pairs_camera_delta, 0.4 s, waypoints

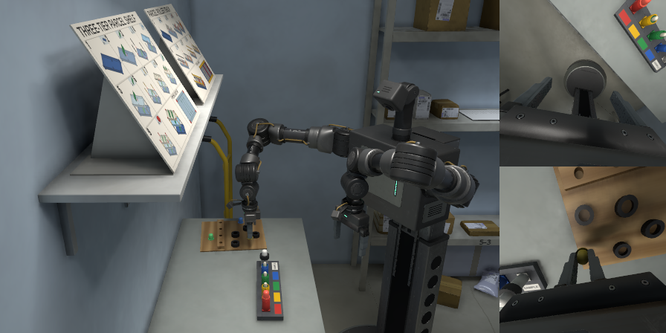R 0 291 1926, 1 93 37, -6 -37 93, 20. L 322 249 1448, 1 93 37, -50 -32 80, 110. Base. Camera 1060, -1 -93 -37

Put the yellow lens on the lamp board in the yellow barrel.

R: position x=+16 y=-16 z=-121 rotation rx=+0.2 ry=+0.1 rz=-0.2 grip=-3 | L: position x=+0 y=+1 z=-1 | base forward=+0 left=+0 turn_left=+0.0
